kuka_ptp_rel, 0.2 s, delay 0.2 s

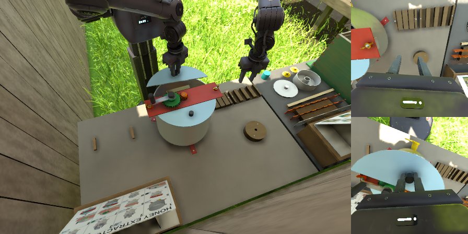R joints 120 4 -110 122 -60 17 14, 297 31 343, -1 -1 -100, -23 97 -1, 21. L joints 114 54 -123 100 -75 11 113, 487 310 324, 0 0 -100, 34 94 0, 43. Torso joints 813. Base. Camera 851 -262 945, -47 24 -85, 48 88 -1

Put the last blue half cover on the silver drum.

R: PTP_REL {A1 -1.21, A2 -0.92, A3 -1.18, A4 -0.78, A5 0.63, A6 -1.25, A7 -1.05}
R: GRIP(1.2)
L: PTP_REL {A1 -0.01, A2 0.05, A3 -0.02, A4 -0.04, A5 0.02, A6 0.01, A7 -0.08}
